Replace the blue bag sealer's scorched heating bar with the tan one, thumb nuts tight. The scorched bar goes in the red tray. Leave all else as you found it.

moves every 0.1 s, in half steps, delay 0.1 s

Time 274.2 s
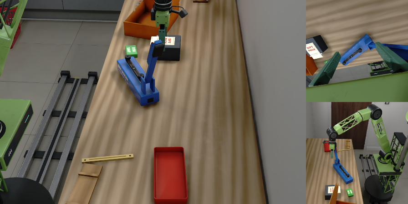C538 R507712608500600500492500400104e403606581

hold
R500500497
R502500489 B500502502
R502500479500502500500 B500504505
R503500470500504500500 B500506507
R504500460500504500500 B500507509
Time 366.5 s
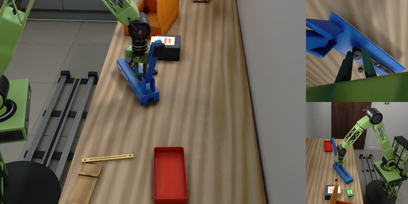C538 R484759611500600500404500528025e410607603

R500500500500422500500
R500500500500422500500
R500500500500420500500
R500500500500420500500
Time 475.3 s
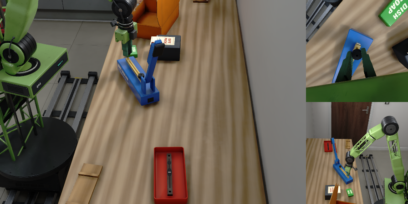C538 R469753648500600501548499588023e399599665

hold
hold
R500500500500500500500
hold
R502504499
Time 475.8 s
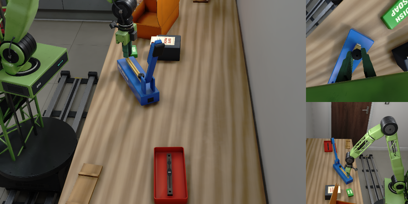C538 R469755648500600501542499591023e400600664

R502508499
R502510499
R500510500
R500512500
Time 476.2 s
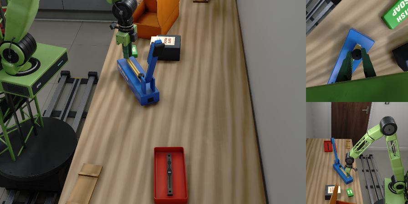C538 R469756648500600501542499591023e402600664

R500512500
hold
hold
R500504500498532501500
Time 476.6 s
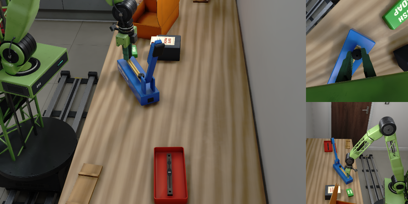C538 R469758648500600501542499591023e403601664

R500504500500566500500
R500504500500580500500
R500504500500582503500
R500504500501584502500
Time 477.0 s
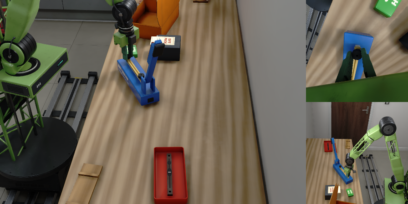C538 R469758648500600500573499568023e403601664

R500504500501584502500
R500504500501584502500
R500504500501584502500
R500504500501584502500
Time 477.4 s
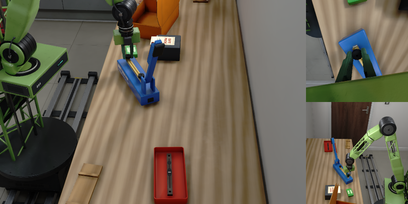C538 R469758648501600500599499512023e403601664

R500504500501584502500
R500504500501584502500
R500504500502584503500
R500504500502584503500
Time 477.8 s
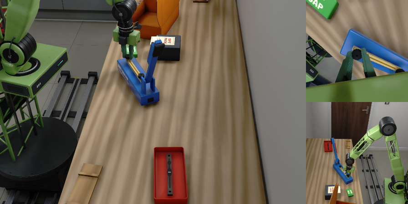C538 R469758648501600500587499451023e403601664

R500504500503584500500
R501504502503584500500
R501504502504584502500
R501504502503584500500
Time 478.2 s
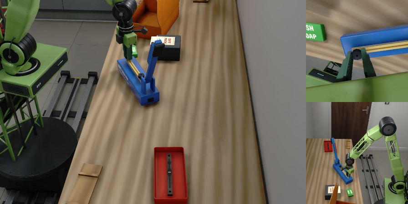C538 R469758648500600500542499409023e403601664

R500504500503584500500
R500504500503582500500
R501504502503580500500
R501504502503580500500
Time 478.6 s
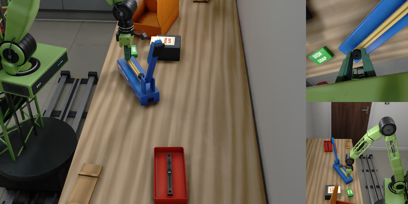C538 R469758648500600500481500402023e403601664

R501504502503580498500
R501504502503580498500
R501504502502580499500
R501504502502580499500
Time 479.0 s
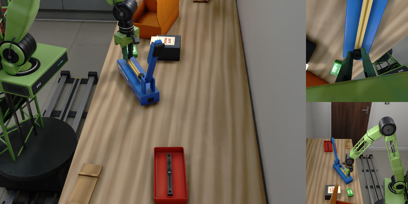C538 R469758648500600500429500430023e403601664

R501504502502580499500
R501504502502580499500
R501504502502582499500
R501504502502582499500
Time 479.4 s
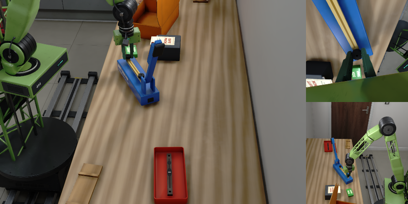C538 R469758648500600500402500482023e403601664

R501504502502580499500
R501504502500580500500
R501504502500580500500
R501504502500580500500
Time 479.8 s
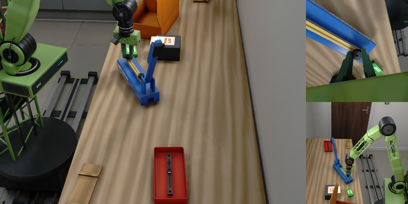C538 R469758648500600501406500534023e403601664

R500504500500580500500
R500504500500580500500
R500504500500580500500
R501504502500580500500
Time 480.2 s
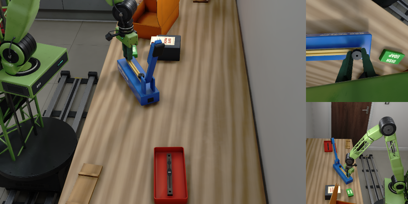C538 R469758648500600500448500586023e403601664

R500504500500580500500
R500504500500560500500
R500504500500528500500
hold
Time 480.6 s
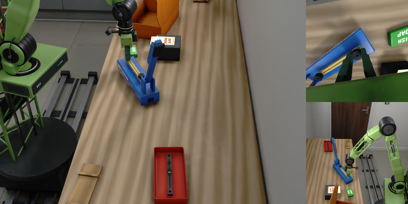C538 R469758648500600500500500600023e403601664

hold
R500504500500500500511
hold
hold
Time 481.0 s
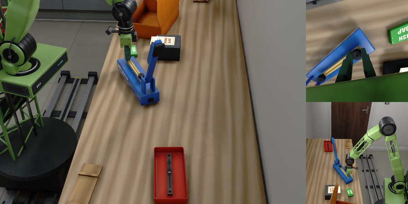C538 R469758648501600500503500600023e403601664

hold
R500498500500492500500
R500498500500464500500
R501500502500436500500
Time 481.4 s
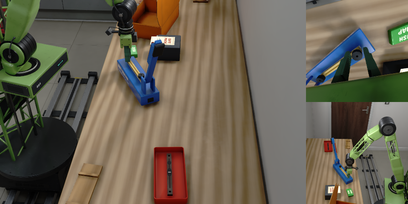C538 R469759648500600500500500600035e403601664

R501500502500424500500
R502500499500420500500
R499500498500420500500
R500500500500422500500
